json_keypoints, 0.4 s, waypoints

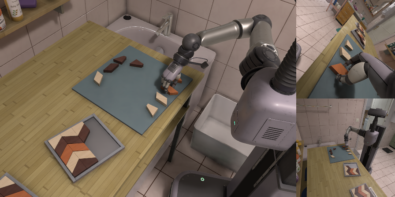R 338 -211 828, 0 0 -100, 59 81 0, 16, tips 13 19 105, 12 57 106, 6 37 63, -9 34 55. Base. Camera 350 564 1618, 6 -66 -75, -98 -18 8
{"arm": {"points": [338.0, -211.5, 947.5, 327.1, -225.8, 827.5, 348.2, -197.1, 827.5], "thumb": [12.7, 18.6, 104.7], "index": [12.3, 57.3, 106.0], "middle": [5.5, 36.6, 62.6], "ring": [-8.6, 34.1, 55.1]}, "base": [0.0, 0.0, 0.000]}

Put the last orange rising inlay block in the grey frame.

{"arm": {"points": [340.9, -208.2, 969.1, 334.9, -215.9, 849.0, 347.0, -199.7, 849.1], "thumb": [13.7, 30.5, 101.7], "index": [14.4, 44.9, 101.7], "middle": [5.5, 36.6, 59.6], "ring": [-8.6, 34.0, 52.1]}}
